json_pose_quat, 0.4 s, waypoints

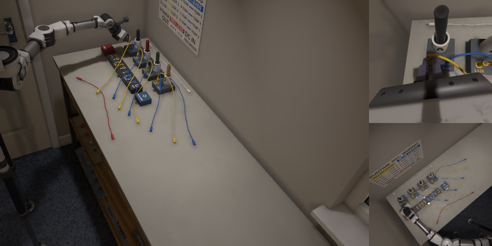R 944 423 930, 62 17 -77, 27 -96 0, 10. Base. Camera 228 -1294 2047, 42 59 -69, 86 -49 10
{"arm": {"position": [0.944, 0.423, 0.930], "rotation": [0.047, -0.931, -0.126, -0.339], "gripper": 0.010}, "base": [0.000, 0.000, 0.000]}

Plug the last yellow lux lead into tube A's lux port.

{"arm": {"position": [0.944, 0.423, 0.921], "rotation": [0.044, -0.930, -0.127, -0.341], "gripper": 0.000}}
